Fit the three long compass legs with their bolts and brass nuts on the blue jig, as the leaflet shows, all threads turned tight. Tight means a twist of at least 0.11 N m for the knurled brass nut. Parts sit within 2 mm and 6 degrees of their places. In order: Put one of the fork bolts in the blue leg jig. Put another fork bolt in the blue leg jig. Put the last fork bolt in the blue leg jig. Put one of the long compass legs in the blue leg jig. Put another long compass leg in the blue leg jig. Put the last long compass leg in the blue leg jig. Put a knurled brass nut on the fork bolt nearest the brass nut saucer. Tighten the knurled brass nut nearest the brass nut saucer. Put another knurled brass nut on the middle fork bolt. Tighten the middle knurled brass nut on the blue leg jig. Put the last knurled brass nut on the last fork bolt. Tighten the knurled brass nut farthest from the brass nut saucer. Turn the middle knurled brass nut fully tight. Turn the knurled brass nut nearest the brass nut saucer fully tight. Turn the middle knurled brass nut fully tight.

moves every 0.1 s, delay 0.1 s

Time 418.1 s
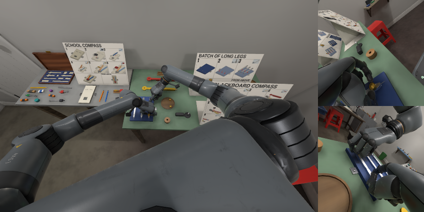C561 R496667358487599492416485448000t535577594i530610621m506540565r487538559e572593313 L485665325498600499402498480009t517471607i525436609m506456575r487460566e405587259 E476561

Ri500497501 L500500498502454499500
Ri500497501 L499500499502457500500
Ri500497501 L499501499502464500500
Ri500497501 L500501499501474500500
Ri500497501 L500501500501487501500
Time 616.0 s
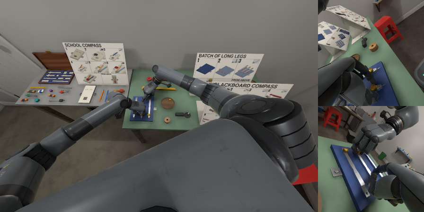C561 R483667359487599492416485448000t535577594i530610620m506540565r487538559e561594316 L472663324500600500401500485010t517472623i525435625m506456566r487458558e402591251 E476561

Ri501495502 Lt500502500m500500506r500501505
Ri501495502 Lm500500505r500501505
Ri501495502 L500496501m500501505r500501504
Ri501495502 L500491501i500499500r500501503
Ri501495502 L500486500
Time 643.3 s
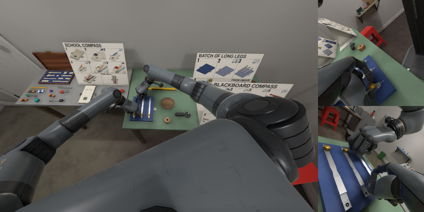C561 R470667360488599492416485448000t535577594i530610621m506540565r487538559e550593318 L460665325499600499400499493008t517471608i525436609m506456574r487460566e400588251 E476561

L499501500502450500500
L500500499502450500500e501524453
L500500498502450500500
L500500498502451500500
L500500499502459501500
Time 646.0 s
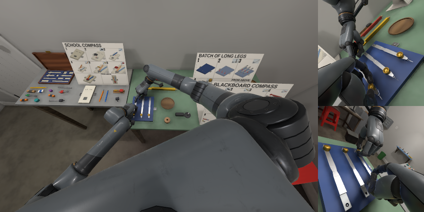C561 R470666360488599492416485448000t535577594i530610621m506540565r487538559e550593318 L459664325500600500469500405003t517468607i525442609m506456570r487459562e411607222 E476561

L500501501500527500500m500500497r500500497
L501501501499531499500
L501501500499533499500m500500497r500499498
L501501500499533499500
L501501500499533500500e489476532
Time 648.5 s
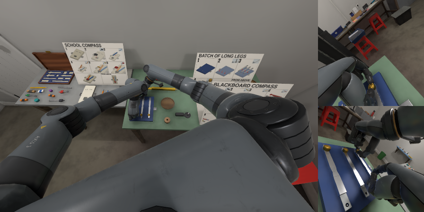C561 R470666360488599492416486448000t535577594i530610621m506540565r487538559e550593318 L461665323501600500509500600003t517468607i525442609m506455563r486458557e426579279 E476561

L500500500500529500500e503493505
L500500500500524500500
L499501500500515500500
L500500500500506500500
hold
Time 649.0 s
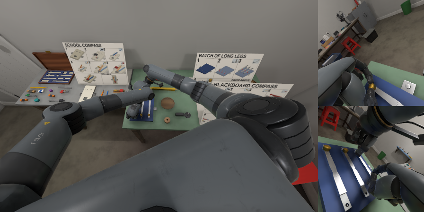C561 R470666360488599492416486448000t535577594i530610621m506540565r487538559e550593318 L460665322500600500555500584002t517467607i525442610m506455563r486458557e428577281 E476561

hold
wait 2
Lt500497499i500504498
Lt499500500i500501500
Lt500501500i500499500
Lt500502500i500498500
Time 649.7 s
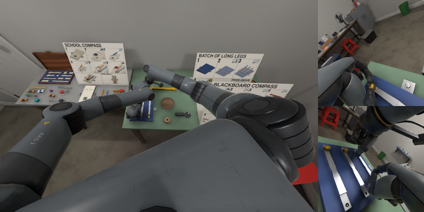C561 R470666360488599492416486448000t535577594i530610621m506540565r487538559e550593318 L460665322500600500554500584003t517468607i525442610m506455563r486458557e428577281 E476561

Lt500503500i500497500
Lt500503500i500497500
Li500497500
Li500497499m500501504r500501503
Lm500500506r500502506
Lm500500506r500502506
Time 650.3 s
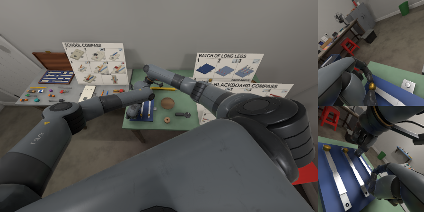C561 R470666360488599492416485448000t535577594i530610621m506540565r487538559e550593318 L460665322500600500555500584009t517471607i525437609m506456566r487458559e428577281 E476561

L500500501500494500500m500500506r500501506
L500499501500483500500m500501505r500500504
L501499501500470500500m500501504
L500499502500459500500
Ri500497501 L500500502500452500500r500500501
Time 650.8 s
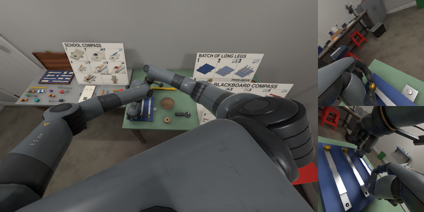C561 R470666360488599492416485448000t535577594i530610621m506540565r487538559e550593318 L461665323500600500525500597009t517472607i526436609m506456574r487460566e427579279 E476561

L500500502500449500500m500500501e481505489
L500500502500449500500
L500500502500450500500
L499500502501450500500
L498500502501449499500e462507468
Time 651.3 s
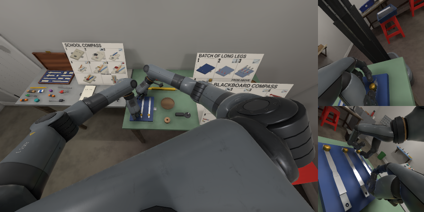C561 R470666359488599492416485448000t535577594i530610621m506540565r487538559e550593318 L461665324499600500436500577009t517472607i526436609m506457575r487460567e414583270 E476561

L498500502501449499500
L498500501501450500500
L498500501501450500500
Ri500498501 L498500500501449500500
L498501500501450500500
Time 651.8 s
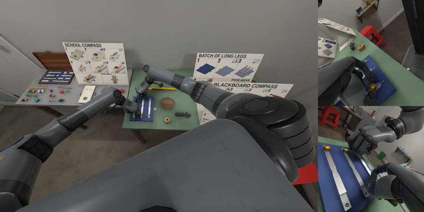C561 R470666360488599492416485448000t535577594i530610621m506540565r487538559e550593318 L460664325499600499400499493009t517472607i526436609m506457575r487460567e398587250 E476561

L499500499502451499500
L500500499502452499500
L501500498502451500500e523540451
L501500498502454501500
L500500499502462501500
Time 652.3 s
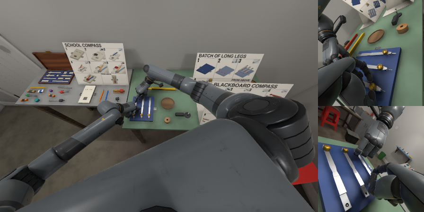C561 R470666360488599492416485448000t535577594i530610621m506540565r487538559e550593318 L459665325500600499438499422009t517472607i526436609m506457575r487460567e400597231 E476561

L500500500501474501500
L500501500501488501500
hold
hold
hold
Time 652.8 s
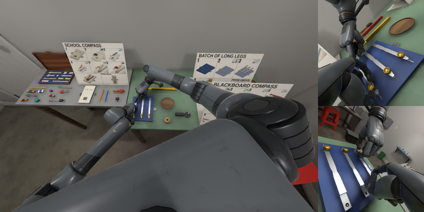C561 R470666360488599492416485448000t535577594i530610621m506540565r487538559e550593318 L459665325500600500474500403009t517472607i526436609m506457575r487460567e411608221 E476561

Lt500495500i499505500
hold
Li499505500
Lt500503500i499505500
Lt501501499i500502498m500500499
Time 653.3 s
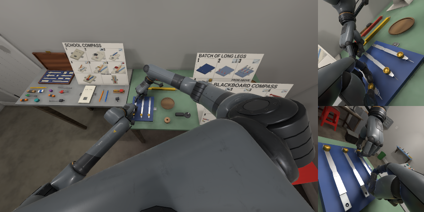C561 R470666360488599492416486448000t535577594i530610621m506540565r487538559e550593318 L459665325500600500473500404004t517469608i525441609m506457575r487460567e411608221 E476561

Lt501497498i500503497m500500497r500500497
Lt501495498i500502498
Lt500498500i500501500m500500497r500500497
L500499500500503500500t500497500i500502500m500500497r500500497
L500500501500510500500m500500497r500500497
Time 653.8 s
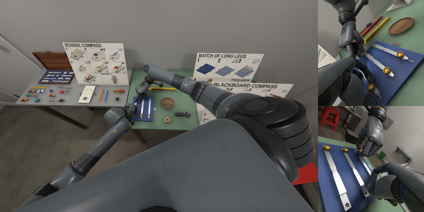C561 R470666360488599492416485448000t535577594i530610621m506540565r487538559e550593318 L459665325500600500472500404004t517469607i525442609m506456571r487460563e411607222 E476561

L500500501500519500500i500503499m500500497r500500497
L501500501499526500500t501496499i500504499m500500497r500499498
L501500501499531500500i500504498r500499498
L501500501500533499500t501495498i500505498m500500497r500499498
Ri500498500 L501500501500533499500t501494498r500499498
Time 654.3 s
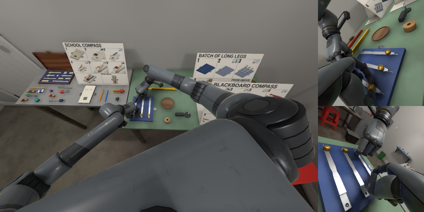C561 R470666360488599492416486448000t535577594i530610621m506540565r487538559e550593318 L460665325499600501430500428002t517468607i525442609m506456567r487459559e398595233 E476561

L501500501499533499500i500506497m500499498r500499498
L501500501499533500500t501493498m500499498
Ri500497501 L501500501499533500500r500499499
Ri500496501 L501500500499533499500
L501500500499533499500
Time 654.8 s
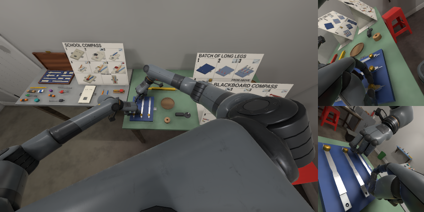C561 R470666360488599492416486448000t535577594i530610620m506540565r487538559e550593318 L460665325500600501402500481002t518468607i525442609m506455564r486457557e396584250 E476561

Ri500496502 L501500500499533500500
Ri500495502 L502500500499533500500
Ri500496502 L502500500499533500500
Ri500497501 L502500500499533500500
L501500499499533500500
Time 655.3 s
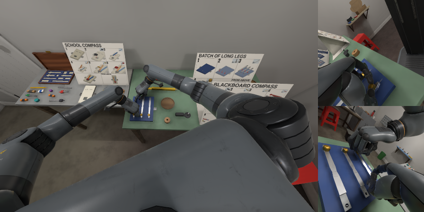C561 R470666360488599492416486448000t535577594i529609621m506540565r487538559e550593318 L461665324500600501409500541002t518468607i525442609m506455564r486457557e406583264 E476561

Ri500498501 L501500499499533500500
L501500499500533501500
L501500499500534501500
L501500499499534500500
L501500499499533500500e523493517
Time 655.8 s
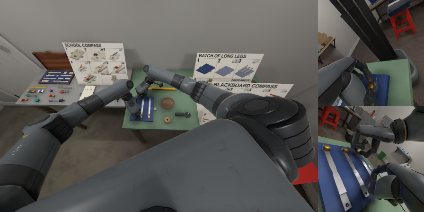C561 R470666360488599492416486448000t535577594i530610621m506540565r487538559e550593318 L461665324501600500449500586002t518467607i525442609m506455564r486457557e418581274 E476561

L501500499500533501500
L500500499500533501500
L500500499500533501500
L500500499500533501500
L500500499500533500500t500494497
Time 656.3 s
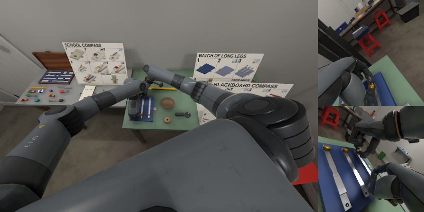C561 R470666360488599492416486448000t535577594i530610621m506540565r487538559e550593318 L461665323500600500507500600002t518467607i525442609m506455564r486457557e426578280 E476561

L500500499500533500500e507493506
L500500499500531501500
L500500499500525501500
L500500499500516500500
Ri500498501 L500500500500507500500
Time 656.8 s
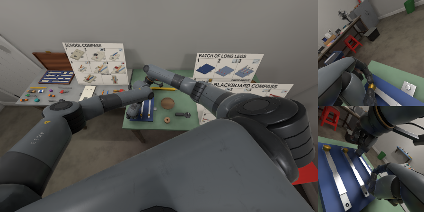C561 R470667360488599492416485448000t535577594i530610621m506540565r487538559e550593318 L460665322500600500552500585002t517467607i525442609m506455564r486457557e428576281 E476561

hold
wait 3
L500500500
hold
hold
Lt500495499i499507496
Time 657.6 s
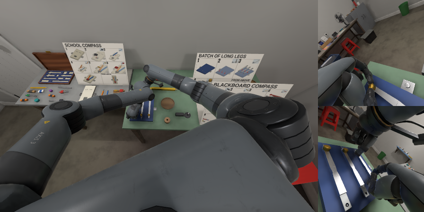C561 R470667360488599492416485448000t535577594i530610621m506540565r487538559e550593318 L460665322500600500555500584002t517467607i525442609m506455564r486457557e428576282 E476561

Lt500497499i500504498
Lt500499500i500501500
Lt500501500i500499500
Lt500502500i500498500
Ri500497501 Lt500503500i500497500
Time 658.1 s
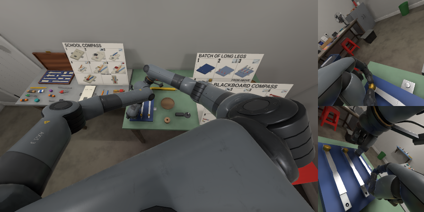C561 R470667360488599492416485448000t535577594i530610621m506540565r487538559e550593318 L460665322500600500555500584004t517468607i525441610m506455564r486457557e428576282 E476561

Lt500503500i500497500
Li500497500
Li500497499m500501505r500502504
L499500500m500500506r500502506
Lm500500506r500502507
L500500501500495500500t501500500m500500506r500501505
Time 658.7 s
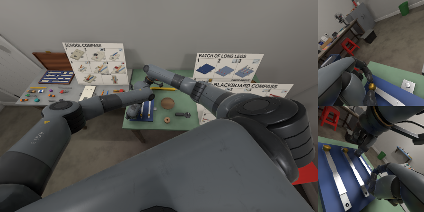C561 R470667360488599492416485448000t535577594i530610621m506540565r487538559e550593318 L460665322500600500555500584009t517471607i526436609m506456569r487459561e428576281 E476561

L501499501500484500500m500500505r500500504
L501498501500471500500r500500502
L500499501500460500500m500500502
L500500502500452500500r500500501e489505493
L500501502500450500500
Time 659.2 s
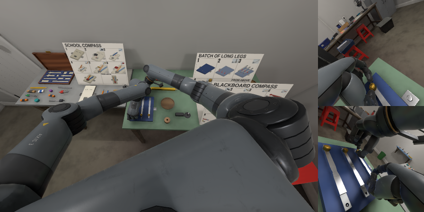C561 R470667360488599492416485448000t535577594i530610621m506540565r487538559e550593318 L460665323500600500509500600009t517471607i526436609m506456575r487460566e426579279 E476561

L500500503500450499500
L500500502500449499500e468507480
L499500502500449500500
L499500502501449500500
L498500502501449499500e463506465
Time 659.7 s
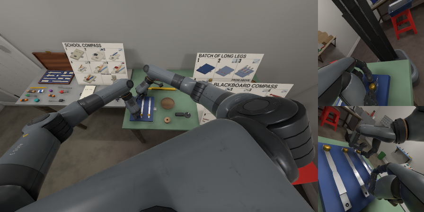C561 R470666360488599492416485448000t535577594i530610621m506540565r487538559e550593318 L461664324499600500424500565009t518471607i526436609m506456575r487460567e410582268 E476561

Ri500498500 L498500501501450499500
L498500501501450500500
L498501500501449500500
Ri500497501 L498501500501450500500
Ri500498501 L499500499502453500500
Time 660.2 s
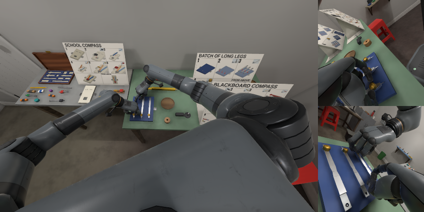C561 R470667359488599492416486448000t535577594i530610620m506540565r487538559e550593318 L459665325499600499403499476009t518471607i526436609m506456575r487460567e395585248 E476561

L500499499502454500500
L501500498502453500500e516539452
Ri500496502 L501500499502454500500
L500500499502461500500
Ri500497502 L500500499502471501500
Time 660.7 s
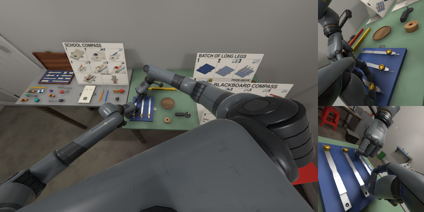C561 R470666360488599492416486448000t535577594i529610621m506540565r487538559e550593318 L459664325501600499455499411009t518471607i526436609m506456575r487460567e404602226 E476561

L501500500501484501500
L501500500
Ri500499500
hold
Lt500497500i500503500
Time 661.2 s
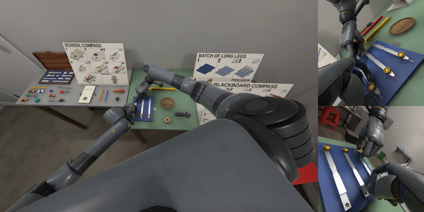C561 R470666360488599492416485448000t535577594i530610621m506540565r487538559e550593318 L458665325500600500474500403009t518471607i526436609m506456575r487460567e408606223 E476561

Ri500498501 Lt500496500i500505500
Ri500497501
Ri500497501 Li500505500
Lt500503500i500501500
Lt500500499i500502498m500500499r500500499
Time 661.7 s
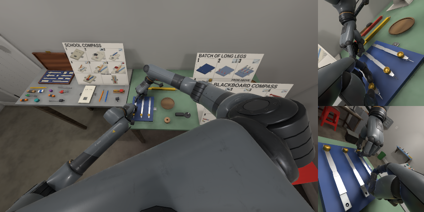C561 R470666360488599492416485448000t535577594i530610621m506540565r487538559e550593318 L458665325500600500474500404004t517468607i525440609m506456575r487460567e408606223 E476561

Lt501496498i500504497m500500497r500500497
Lt501496499
L500500501500502500500t500498500i500503500m500500497r500500497
L500500501500508500500m500500497r500500497
L500501501500516500500t500498499m500500497r500500497
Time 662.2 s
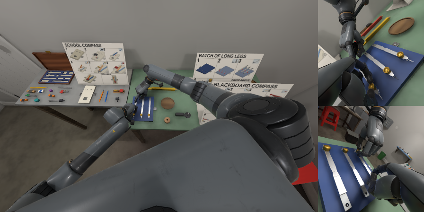C561 R470666360488599492416485448000t535577594i530610621m506540565r487538559e550593318 L459665325500600500471500404003t517469607i525442608m506456571r487459563e407605224 E476561

L501501501500524500500t501497499i500504498m500500497r500500497
L501501501500530500500t501496499m500500497
L500501501500532500500i500504498m500500497r500499498
L500500501499533499500t500495499i500505498m500500497r500499498
L501500501499533499500t500494498r500499498
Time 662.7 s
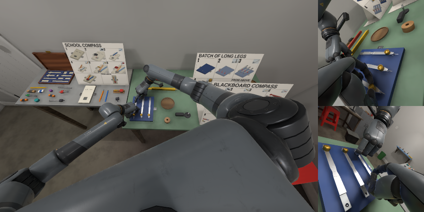C561 R470666360488599492416486448000t535577594i530610621m506540565r487538559e550593318 L459665325499600501433500426003t518468607i525442609m506456567r487459560e397594234 E476561

L501501501499533500500i499506497m500499498r500499498
L500501500499533500500t501493498i500507497
L500501500499533499500r500499499
L501501500499533499500m500500499
L501501500499533500500
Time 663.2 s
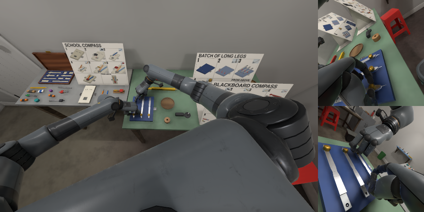C561 R469666360488599492416486448000t535577594i530610621m506540565r487538559e550593318 L460665325500600501401500483002t518468607i525442609m506455564r486457557e396581254 E476561

L501501500499533500500
L501501500499533500500
L501501499499533500500
L501500499499533500500
L501501499499533500500
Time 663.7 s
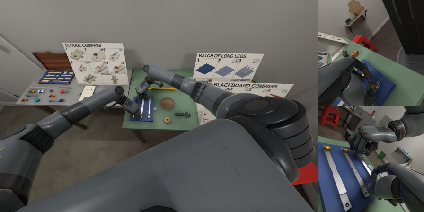C561 R470666360488599492416486448000t535577594i530610621m506540565r487538559e550593318 L460665324500600500410500543002t518468607i525442609m506455563r486457557e407581267 E476561

L501501499500533500500
L501501499500533501500
Ri500498500 L500501499500533501500
L500501499500533501500e523494517
L500501499500533500500
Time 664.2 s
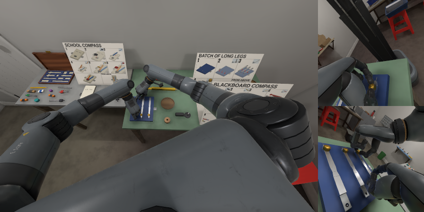C561 R470666360488599492416486448000t535577594i530610620m506540565r487538559e550593318 L461665324501600500446500584002t518468607i525442609m506455563r486457557e417580275 E476561

Ri500497501 L500501499499532500500
L500501499500533501500
Ri500496502 L500501499500533501500
Ri500496502 L500500499500533501500e511494507
Ri500497502 L499501499500532500500
